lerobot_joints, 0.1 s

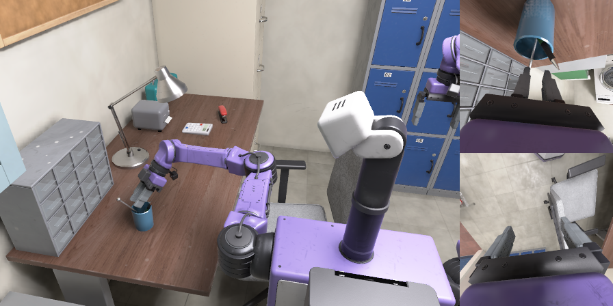R joints 152 20 39 56 93 139 145, 518 -246 1183, 0 0 -100, 0 100 0, 94. L joints 97 -8 -81 86 62 -74 91, 360 651 861, -49 48 -73, -71 -71 1, 26. Torso joints 610. Camera -494 156 1670, 82 16 -55, 20 -98 0
{"right_j1.pos": 152.3, "right_j2.pos": 20.2, "right_j3.pos": 38.9, "right_j4.pos": 56.5, "right_j5.pos": 92.8, "right_j6.pos": 139.1, "right_j7.pos": 145.2, "right_grip.pos": 100, "left_j1.pos": 96.6, "left_j2.pos": -8.3, "left_j3.pos": -80.8, "left_j4.pos": 86.5, "left_j5.pos": 62.5, "left_j6.pos": -74.0, "left_j7.pos": 91.4, "left_grip.pos": 28, "t1.pos": 610.4}

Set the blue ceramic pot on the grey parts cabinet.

{"right_j1.pos": 152.3, "right_j2.pos": 20.2, "right_j3.pos": 38.9, "right_j4.pos": 56.4, "right_j5.pos": 92.8, "right_j6.pos": 139.1, "right_j7.pos": 145.2, "right_grip.pos": 100, "left_j1.pos": 96.1, "left_j2.pos": -8.4, "left_j3.pos": -81.9, "left_j4.pos": 83.9, "left_j5.pos": 61.2, "left_j6.pos": -76.3, "left_j7.pos": 94.3, "left_grip.pos": 31, "t1.pos": 610.4}
